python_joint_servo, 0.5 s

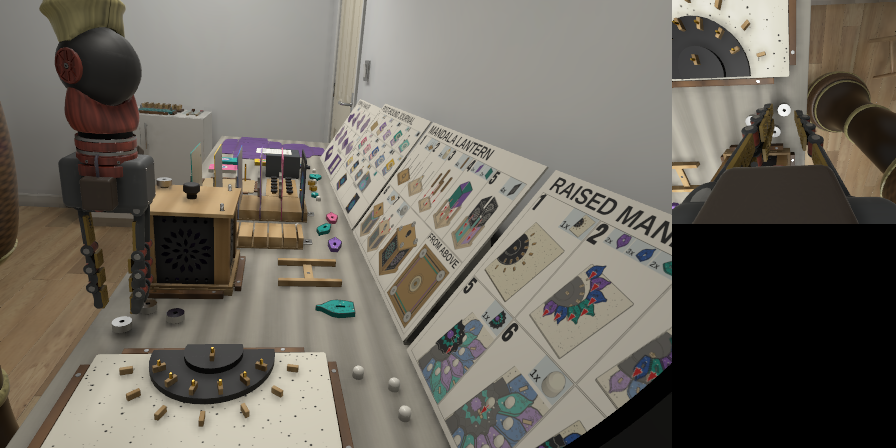R joints 7 28 45 92 0 15 62, 506 -58 59, 0 0 -100, -93 -36 0, 34. Torso joints 413. Base. Camera 868 -489 359, -18 92 -34, 97 22 9
arm.servo_j([0.123, 0.485, 0.786, 1.614, 0.001, 0.255, 1.080])
arm.gripper.move(0.034)
torso.move(0.413)
base.move(0.000, 0.000, 0.000)

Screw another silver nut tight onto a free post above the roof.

arm.servo_j([0.121, 0.493, 0.788, 1.609, 0.001, 0.253, 1.169])
